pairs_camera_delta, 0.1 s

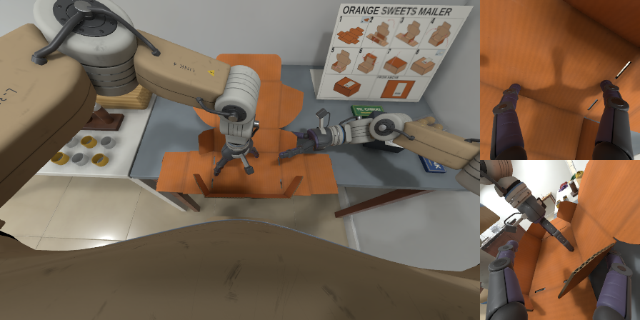R 124 -50 540, -98 14 14, 5 -47 88, 126, tips 0 -77 145, 0 78 144. L -10 12 579, -2 40 92, -90 39 -20, 126, tips 0 75 146, 0 -75 147. Base. Head 3 63. Camera 1338, 0 -45 -89

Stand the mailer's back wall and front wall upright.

R: position x=-6 y=+23 z=-11 rotation rx=+9.0 ry=-2.5 rz=-0.4 thumb thumb_x=+0 thumb_y=-25 thumb_z=-19 index index_x=+0 index_y=+31 index_z=-23 | L: position x=+0 y=+4 z=+7 rotation rx=-0.1 ry=-0.1 rz=-0.1 grip=-8 thumb thumb_x=+0 thumb_y=-13 thumb_z=+4 index index_x=+0 index_y=+14 index_z=+4
